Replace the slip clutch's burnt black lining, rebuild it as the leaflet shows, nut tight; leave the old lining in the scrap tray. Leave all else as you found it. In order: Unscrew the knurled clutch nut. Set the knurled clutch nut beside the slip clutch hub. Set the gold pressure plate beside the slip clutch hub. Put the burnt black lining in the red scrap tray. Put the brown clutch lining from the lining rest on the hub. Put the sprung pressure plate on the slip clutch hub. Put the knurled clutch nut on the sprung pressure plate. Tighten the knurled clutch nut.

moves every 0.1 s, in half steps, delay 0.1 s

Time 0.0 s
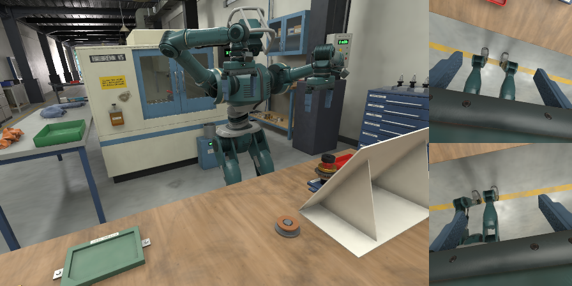C521 R522534459501600499412501453110e456482496 L603554477499600500412499452110e645511539

hold
B501499498
B503496493
B507491487
B511486480
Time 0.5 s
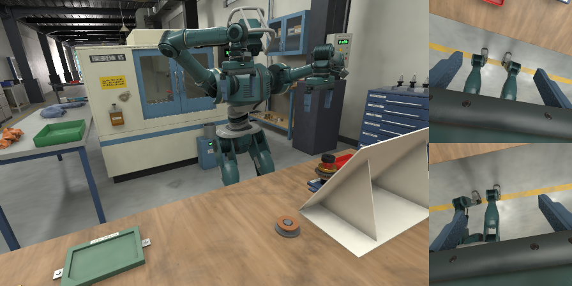C521 R519534458501600499411500454110e454482496 L600553474499600500411499454110e644511535

B514482473
B516479467
B519475461
B522471457
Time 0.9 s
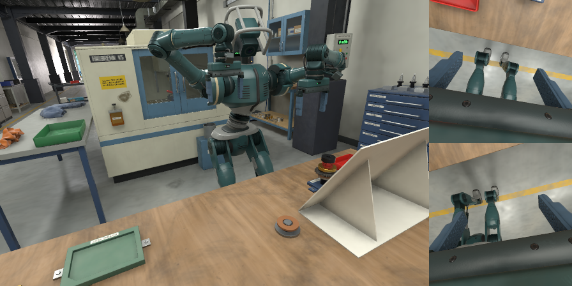C521 R505534451501600499408500461110e445482495 L588554461499600500408499461110e638511521

B524467452
B526465448
B527463444
B528462442
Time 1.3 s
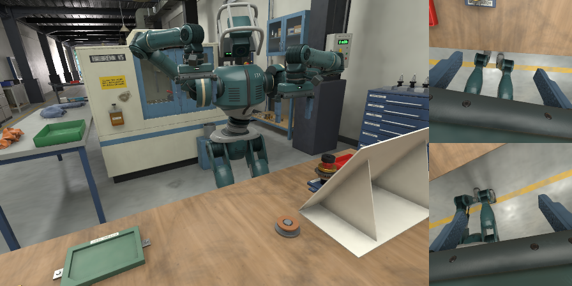C521 R475534441501600499403501477110e422482494 L559554437499600500403499477110e616511485

B529460440
B529459439
B529459440
B529460440
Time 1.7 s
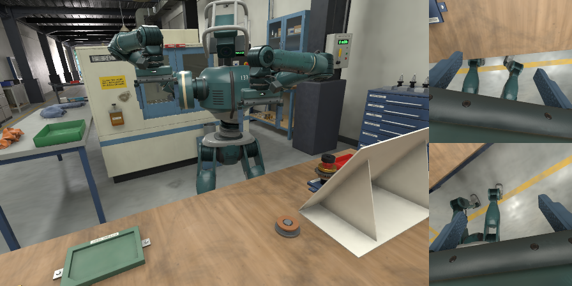C521 R446534436501600499400501493110e404482496 L528554419499600500400500493110e595511462

B528461442
B527463444
B526464446
B524468451
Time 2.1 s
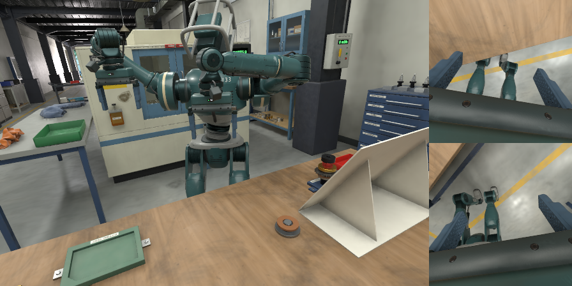C521 R414534436501600499401501510110e382482503 L491554406500600500400500510110e565511436

B522471456
B520474460
B517477465
B515481471
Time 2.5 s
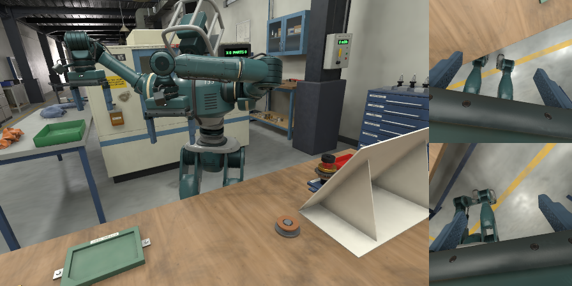C521 R390534440501600499403501523110e367482510 L463554400500600500403500522110e538511419

B512485478
B508490485
B504495491
hold
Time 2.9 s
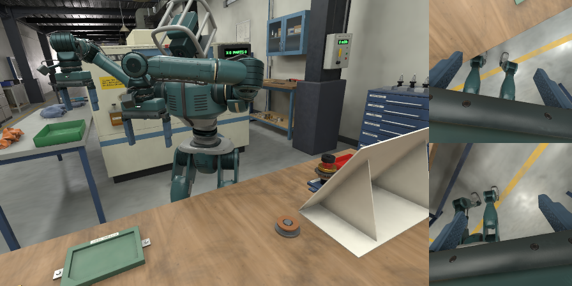C521 R379534443500600499404501528110e359482515 L449554398500600500404500528110e523511412

hold
hold
hold
hold
L520492503500500500460
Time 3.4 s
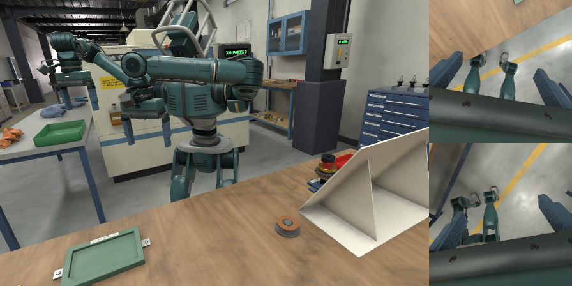C521 R379534443500600499404501529110e359482516 L449554398500600500404499528110e523511412

L542486507499498498500
L560490512499492498500
L569500515500486500500
L576506515500484500500
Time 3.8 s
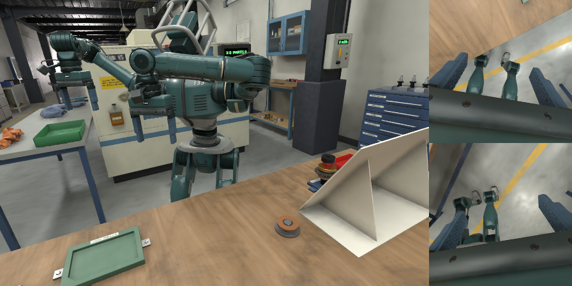C521 R379534443500600499404501529110e358482516 L457552400500600500403500526091e530510412

L581510514500482500500
L592512516500480500500
L602514519502478499500
L607516520502476499500e603512535
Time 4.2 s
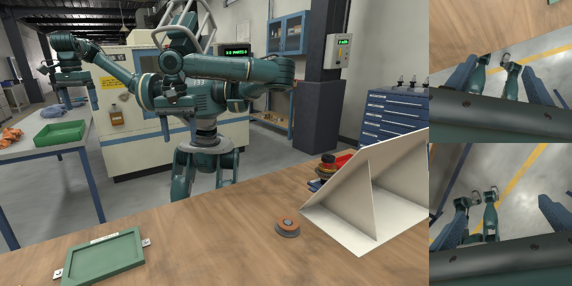C521 R379534443500600499404501529110e358482516 L477554403500600499401500511070e553513415

L608516521502476499500e602512543
L608514521502476499500
L608516521502476499500
L607516520500476500500
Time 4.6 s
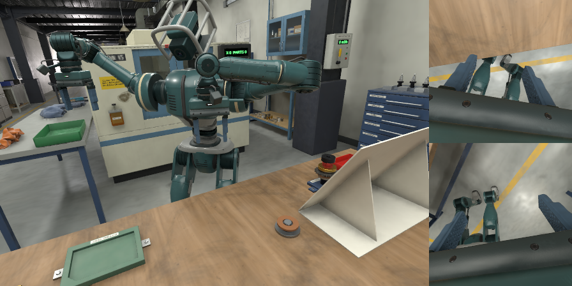C521 R379534443500600499404501529110e358482516 L497557407500600500400500495070e570515423

L607516520500476500500
L608516521502476499500
L608516521500476497500
L607514520500476497500
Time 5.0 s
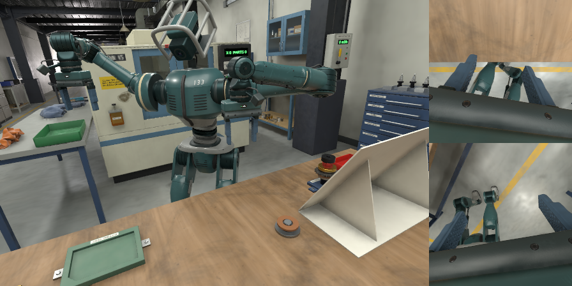C521 R379534443500600499404501529110e358482516 L522561412499600500403499476070e592524443

L608514521502476499500
L605516521502476499500
L608516521500476497500
L608516521499476498500e525536598
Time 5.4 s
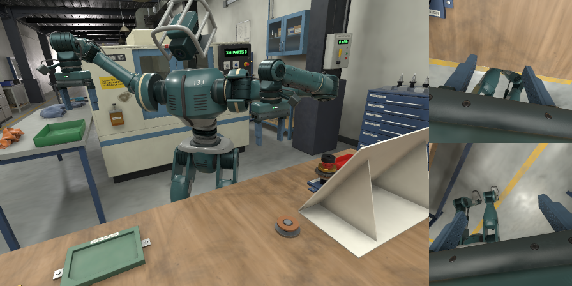C521 R379534443500600499404501529110e358482516 L542564416499600500408499461070e601530459

L608516521500476500500e517538591
L605516521502476499500e512528587
L605516521502476499500e507504586
L597514520499478498500e503484581
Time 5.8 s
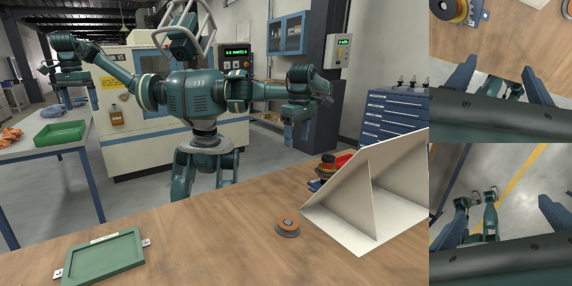C521 R379534443500600499404501529110e359482516 L565567420499600500416500445070e605537480

L593514520500480497500e500472569
Re502500499 L583514517502482499500e497466558
L575516513500486500500e495464548
L560522512499492498500e495478538
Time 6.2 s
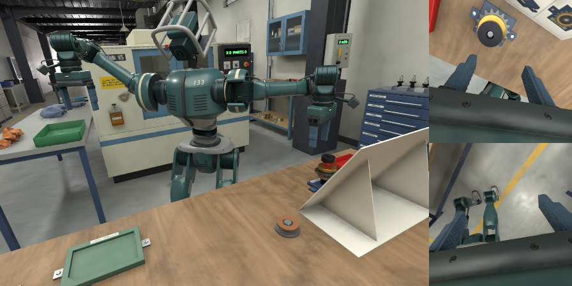C521 R379534443500600499404500529110e359482516 L587571425499600500427500432070e605530497

L543524509
L521518505
hold
L500500500
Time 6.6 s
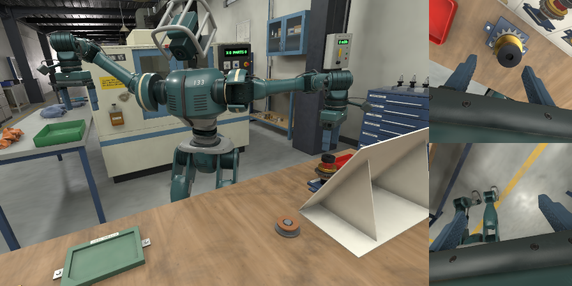C521 R379534443500600499404500529110e359482516 L594575426500600500428500430070e604529500

hold
L499502498500500500488
L493510490
L487520482
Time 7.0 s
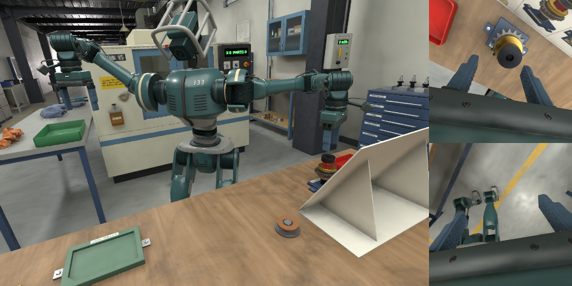C521 R379534443500600499404501529110e359482516 L594575426500600500428500430061e604529500

L487534482
L491544487
L495540493
L499530498
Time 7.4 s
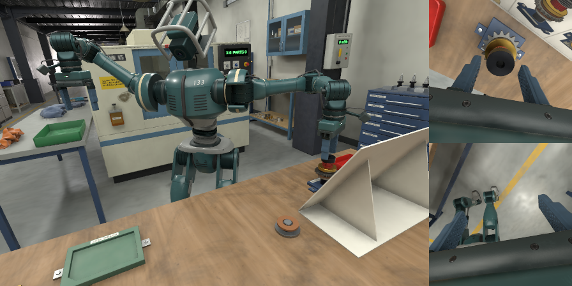C521 R379534443500600499404500529110e359482516 L592584422500600500428500430058e605529497

L500516500
hold
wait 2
L500500500500500500472
hold
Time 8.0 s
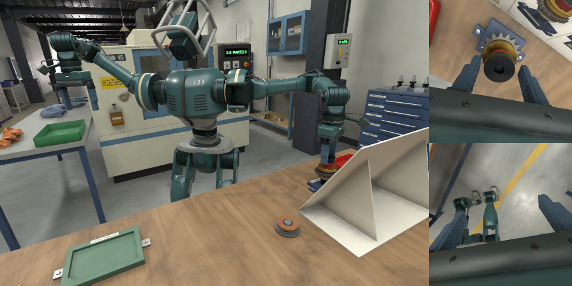C521 R379534443500600499404501529110e359482516 L592586422500600500428500430058e605529497

hold
hold
hold
hold
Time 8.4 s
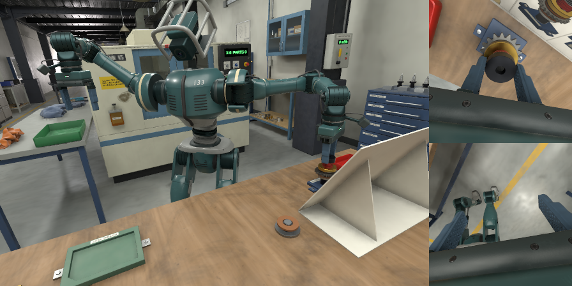C521 R379534443500600499404500529110e359482516 L592586423500600500428500430043e605529497

hold
Le499480498
Le498466497
Le497460495
L498498497e495458493
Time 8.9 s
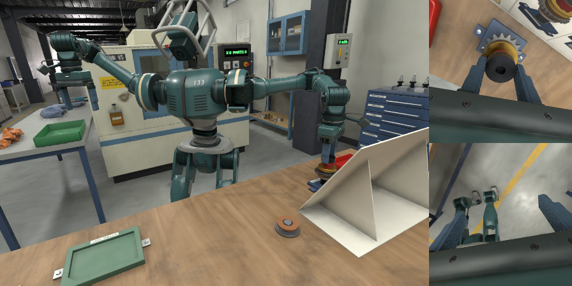C521 R379534443500600499404500529110e359482516 L592586423500600500428500430043e604525497

Le494458492
Le493458490
Le493460490
Le492460489
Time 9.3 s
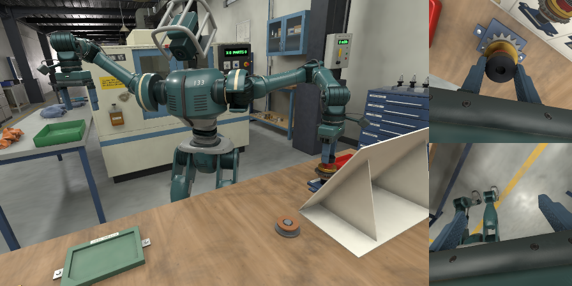C521 R379534443500600499404500529110e359482516 L592586423500600500429500430043e603516496

L498498497500490500500e490460490
L498498497499452498500
L498498497499414498500
L498498497497394500500
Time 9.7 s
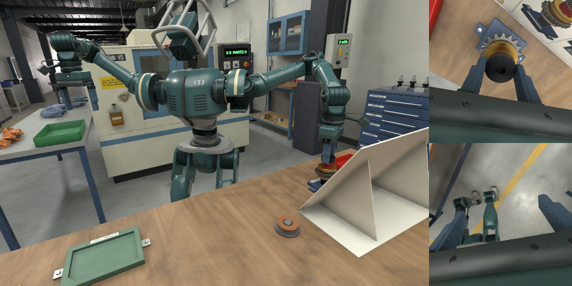C521 R379534443500600499404500529110e359482516 L592586423500600500439500420043e601509494

L498498497497388500500
L498498497497388500500
L498498497497390500500e498492497
L498498497497390500500
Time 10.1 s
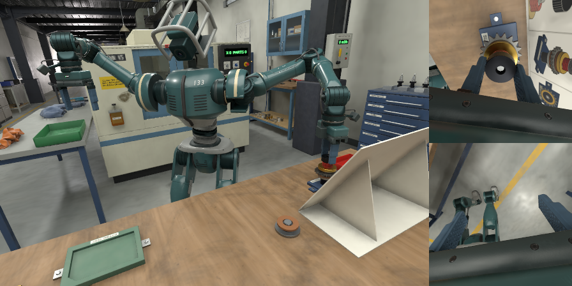C521 R379534443500600499404500529110e359482516 L592586423500600501514501401043e600506493

L498498497497390500500
L499498498496390498500
L499498498496390498500
L499498498496390498500e495488496
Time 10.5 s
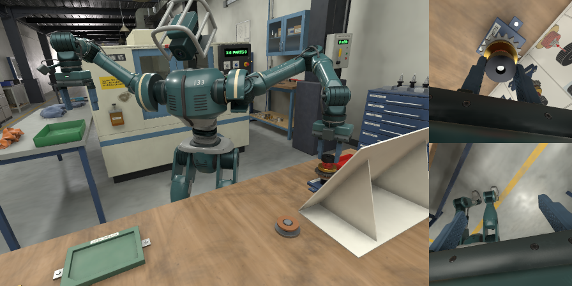C521 R379534443500600499404500529110e359482516 L592586423500600500586501449042e599502492

L499498498498390497500
L497498500499390498500
L497498500498392497500
L497498500498390497500
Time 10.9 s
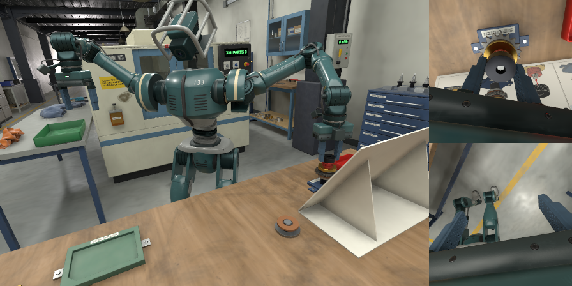C521 R379534443500600499404500529110e359482516 L592586422499600500596501527042e598499491

L496498498499392498500
L494498499499390498500e491484491
L494498499499390498500
L494498499497392500500
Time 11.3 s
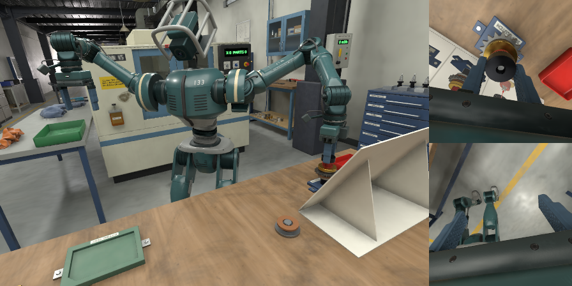C521 R379534443500600499404500529110e359482516 L593586423500600500556500583042e597496489

L493498497497392500500
L493498497497390500500
L495498496497392500500
L494498495496390501500e486478488
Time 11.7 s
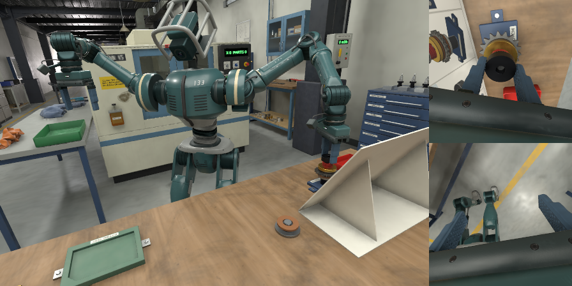C521 R379534443500600499404500529110e359482516 L593586423500600501471499596042e593490485

L494498495494390499500e485478486
L494498495494392499500
L494498495496402498500
L495500493496440498500
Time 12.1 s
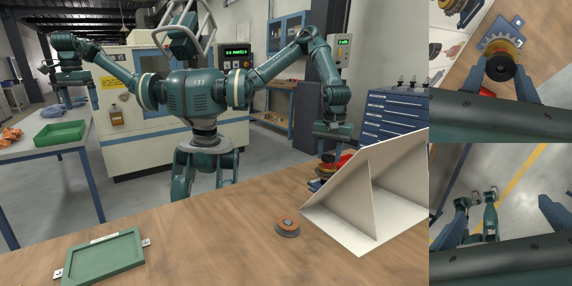C521 R379534443500600499404500529110e359482516 L593586423499600501411499546042e589485482

hold
L495500493
hold
L499500498500500500500
hold
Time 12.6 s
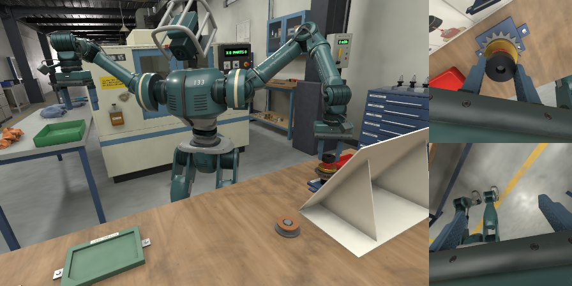C521 R379534443500600499404500529110e359482516 L593586423499600501404499529042e589484481

hold
L499500498
L500500500500500500500
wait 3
L498500497497520500514
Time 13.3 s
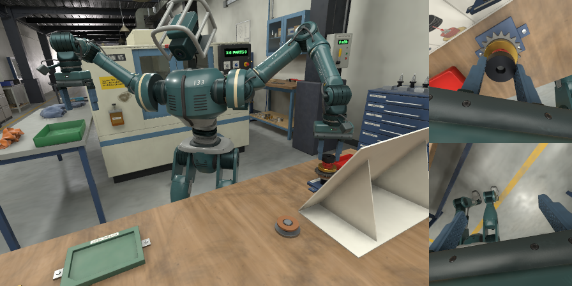C521 R379534443500600499404501529110e359482516 L593586423499600501404499528042e589484481

L497500495497542500512
L497500495499570498500
L499500498502596499500
L500500500503608500500e522530521
